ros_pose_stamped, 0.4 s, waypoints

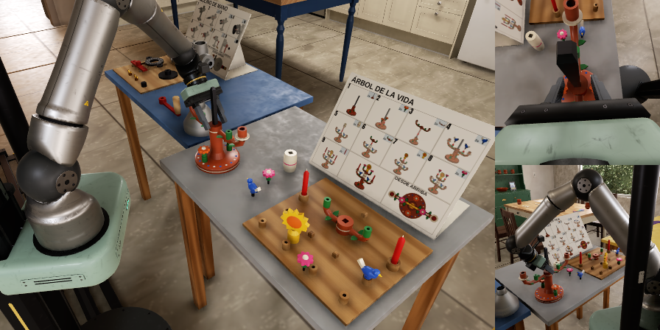R 392 326 941, 34 -54 -77, -84 -54 1, 51. Base. Camera 372 -649 1514, 9 79 -60, 99 -12 -1
pose: {position: {x: 0.3917, y: 0.3264, z: 0.9411}, orientation: {x: 0.825, y: -0.451, z: 0.297, w: 0.165}}
gripper: {position: 0.0513}
base: {forward: 0.0000, left: 0.0000, turn_left: 0.000}

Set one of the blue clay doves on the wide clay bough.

pose: {position: {x: 0.4054, y: 0.2986, z: 1.0152}, orientation: {x: 0.838, y: -0.464, z: 0.250, w: 0.140}}
base: {forward: 0.0000, left: 0.0001, turn_left: 0.000}
